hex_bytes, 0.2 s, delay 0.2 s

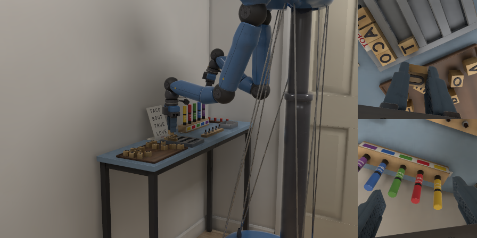R 155 308 2428, -24 95 21, -11 19 -98, 94. L -36 450 2114, 0 100 0, 40 0 -92, 25. Base. Camera 531, 0 18 98, 100 0 0

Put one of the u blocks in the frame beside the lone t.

8008008008008008000008D87C585F80B80C5A3FFF800800800
